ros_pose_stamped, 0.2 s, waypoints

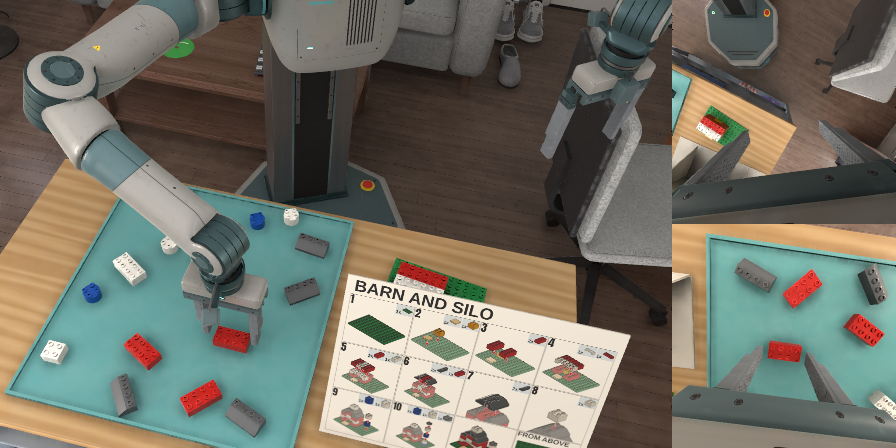R 656 -331 49, 0 0 -100, -48 -88 0, 78. L 549 330 288, 0 0 -100, -15 99 0, 128. Base. Camera 1213 -349 1064, -58 20 -79, 26 96 6
right_pose: {position: {x: 0.6558, y: -0.3315, z: 0.0488}, orientation: {x: -0.969, y: 0.249, z: -0.002, w: 0.000}}
right_gripper: {position: 0.0776}
left_pose: {position: {x: 0.5486, y: 0.3296, z: 0.2881}, orientation: {x: -0.076, y: 0.997, z: 0.002, w: 0.000}}
left_gripper: {position: 0.1280}
base: {forward: 0.0000, left: 0.0000, turn_left: 0.000}

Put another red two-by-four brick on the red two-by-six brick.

right_pose: {position: {x: 0.6554, y: -0.3315, z: 0.0308}, orientation: {x: -0.969, y: 0.249, z: -0.002, w: 0.000}}
left_pose: {position: {x: 0.5487, y: 0.3296, z: 0.2880}, orientation: {x: -0.076, y: 0.997, z: 0.001, w: 0.000}}
